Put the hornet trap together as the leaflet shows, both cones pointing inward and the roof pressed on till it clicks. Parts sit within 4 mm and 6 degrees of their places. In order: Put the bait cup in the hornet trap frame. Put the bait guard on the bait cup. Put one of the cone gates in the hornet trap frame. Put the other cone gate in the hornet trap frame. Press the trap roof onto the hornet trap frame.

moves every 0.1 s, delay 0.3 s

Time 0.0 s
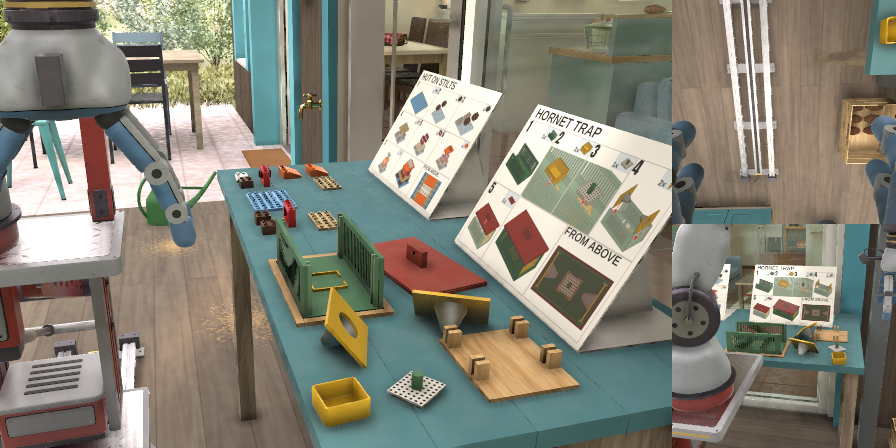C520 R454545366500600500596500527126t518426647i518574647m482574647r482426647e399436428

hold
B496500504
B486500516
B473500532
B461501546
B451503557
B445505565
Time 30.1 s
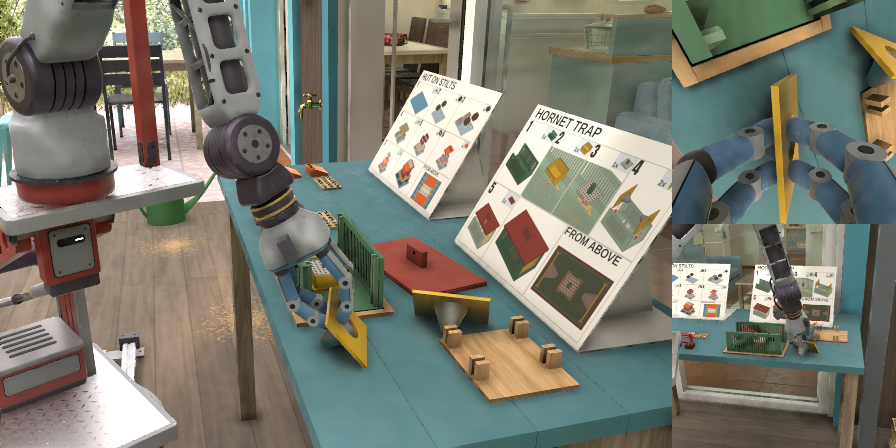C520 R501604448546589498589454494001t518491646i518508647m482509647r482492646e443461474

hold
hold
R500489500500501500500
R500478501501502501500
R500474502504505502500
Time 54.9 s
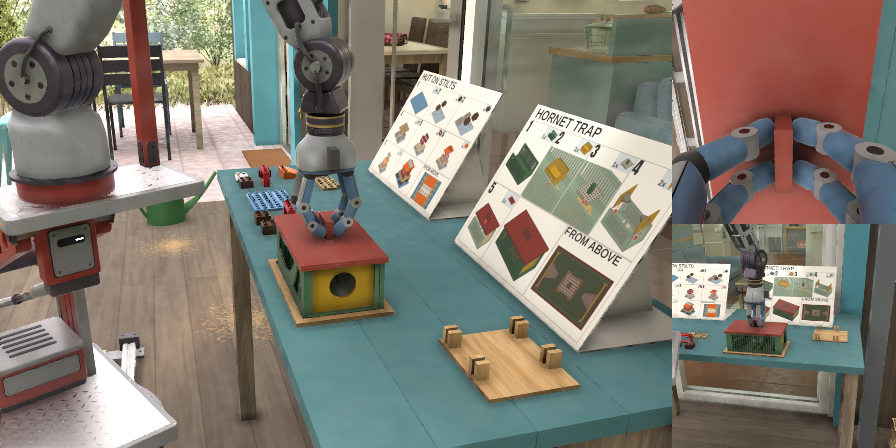C520 R498590495500600501596499528010t519487646i518513646m482512646r482487646e446449508

R500478500t500490500i500510500m500511500r500490500
R500466500t500487501i500513501m500514501r500485501
R499459500t500488501i500513501m500513501r500486501
R499456500t500489501i500512501m500512501r500488501
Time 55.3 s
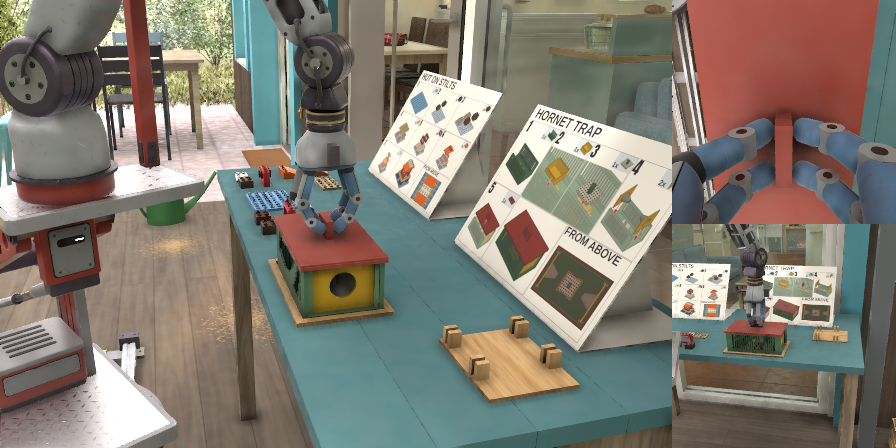C520 R498587495500600501596499528015t519485645i518515645m482515645r482485645e445448509

R500457500t500489500i500512500m500511500r500489500
R500464500t500491500i500509500m500509500r500492500
R500474500499500501500
R500487500
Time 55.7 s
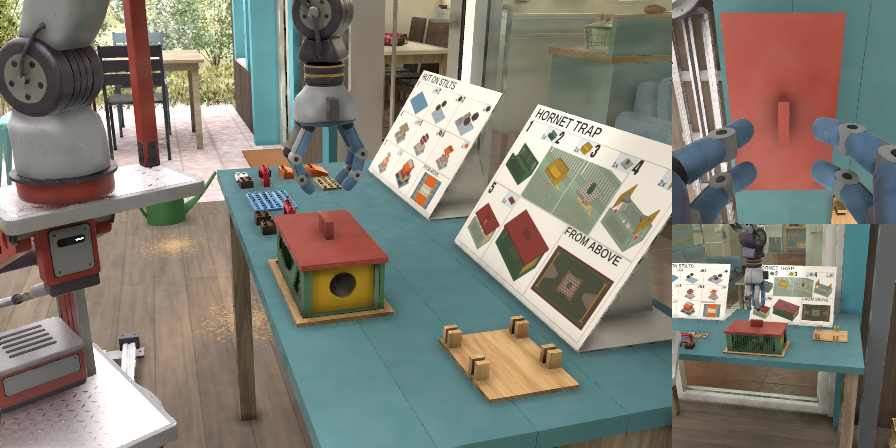C520 R498569495501600501596499528046t519469647i518531647m482531647r482468646e433441511

R501496500500500500500
R500500500
hold
hold
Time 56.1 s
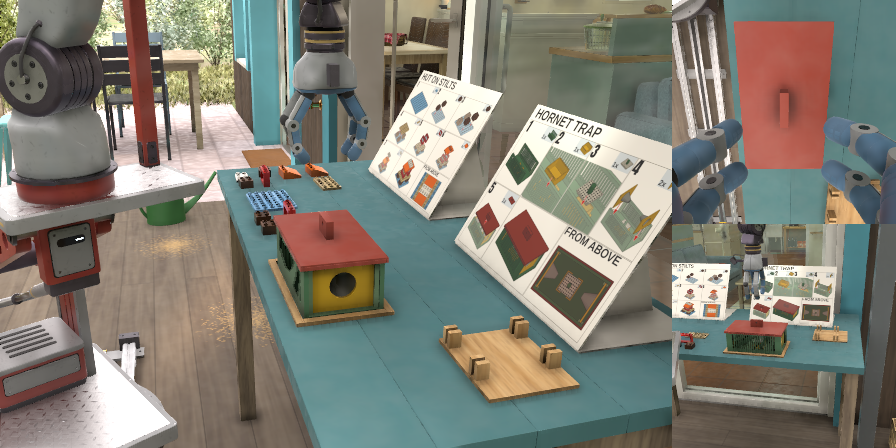C520 R498560495500600500596500528060t519462646i518538646m482538646r482462646e426437513

hold
hold
hold
hold
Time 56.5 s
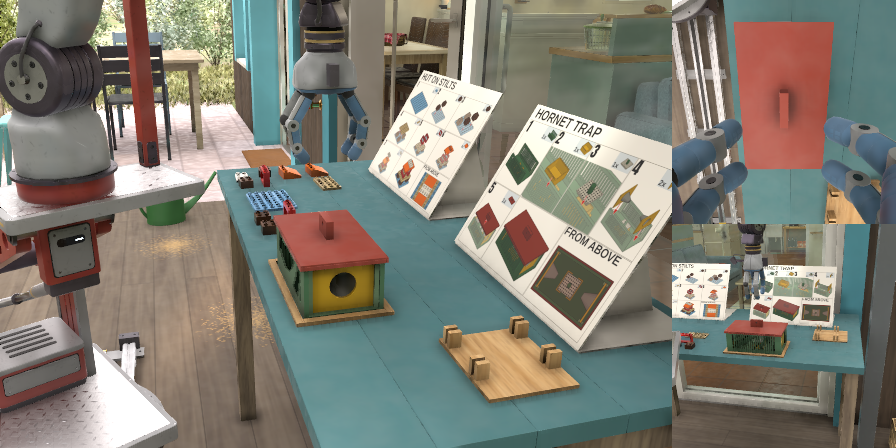C520 R498560495500600500596500528060t519462646i518538646m482538646r482462646e426437513

hold
hold
hold
hold
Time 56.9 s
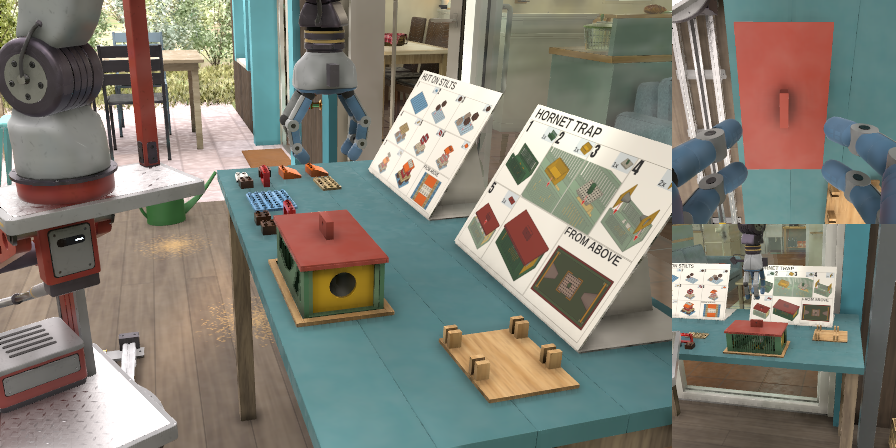C520 R498560495500600500596500528060t519462646i518538646m482538646r482462646e426437513

done
